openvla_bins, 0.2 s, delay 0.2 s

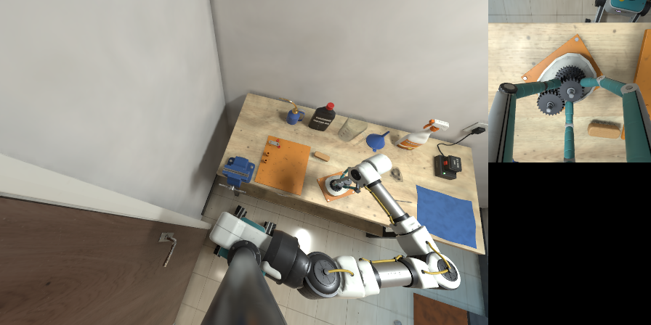R 526 113 1023, -1 35 94, -67 -70 26, 40, tips 0 -24 199, 24 14 199, -24 13 199. Base. Camera 1095, -1 -36 -93

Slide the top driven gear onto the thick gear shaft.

127 121 112 126 129 127 66 128 127 128 129 129 128 127 130 128 128 128 128
